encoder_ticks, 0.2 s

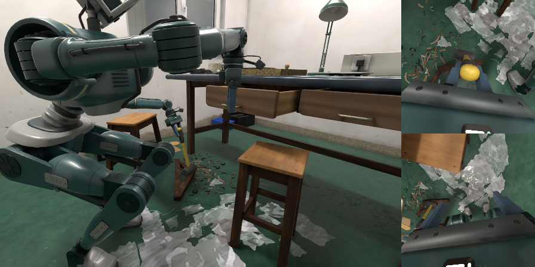R joints 94 10 -80 79 -88 101 -111, 480 6 662, 0 0 -100, 0 -100 0, 110. L joints -51 29 49 107 81 -70 -68, 195 499 389, 45 -26 -85, -52 -86 -1, 33. Torso joints 15. Camera 439 -648 768, -9 95 -31, 100 10 1
3115,2161,1133,2945,1044,3195,789,110,1471,2373,2606,3260,2967,1256,1271,33,15

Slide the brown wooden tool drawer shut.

3115,2161,1133,2945,1044,3195,789,110,1477,2361,2596,3265,2960,1268,1280,0,15
